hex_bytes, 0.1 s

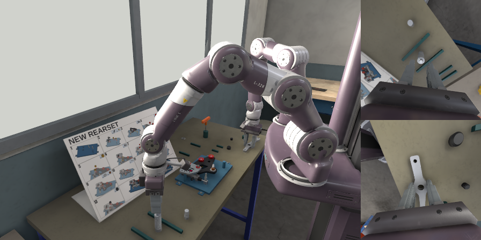R 372 608 1098, 0 100 0, -82 0 57, 31. L -70 517 554, 0 100 -1, 1 -1 -100, 33. Base. Camera 623, 0 39 92, 100 0 0

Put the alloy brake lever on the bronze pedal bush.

83984D76B800800800FF3800800800800800800A75800800800
